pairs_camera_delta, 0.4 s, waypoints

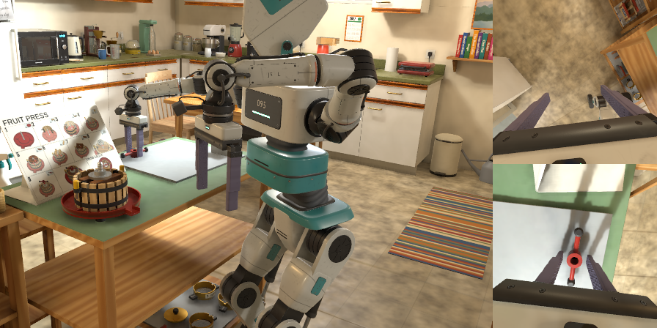R -482 -50 2062, -3 95 31, -80 -21 57, 58. L -67 65 1054, -4 95 30, -52 -28 81, 128. Base. Camera 630, 4 -95 -30

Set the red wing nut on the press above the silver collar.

R: position x=+0 y=+0 z=+0 grip=-58 | base forward=+0 left=+0 turn_left=+0.0
